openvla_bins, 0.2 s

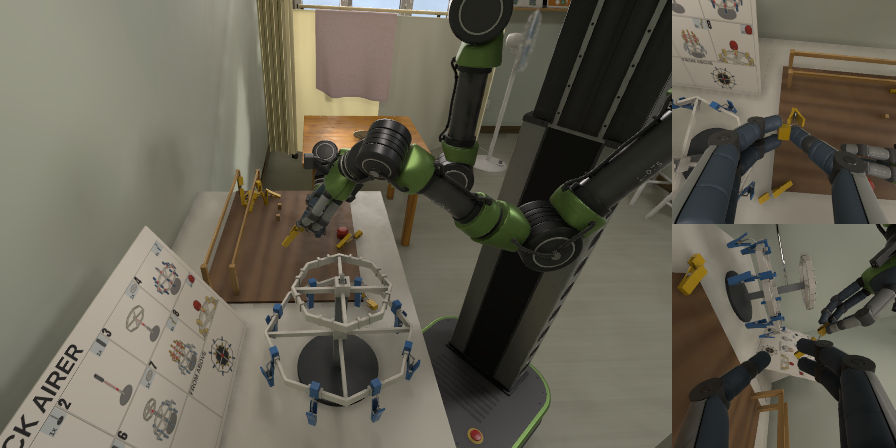R -44 2 900, -10 58 -81, -7 -81 -58, 28, tips 0 -23 145, 12 22 147, -12 22 146. L -59 -7 755, -59 68 43, -5 -57 82, 6, tips 0 13 145, 12 -11 147, -12 -10 146. Base. Camera 662, 3 -81 -58

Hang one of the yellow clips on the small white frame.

135 136 125 148 87 136 57 128 128 128 128 128 128 128 128 128 126 135 105 141 109 84 0 128 128 128 128 128 128 128 128 128 128 128 128
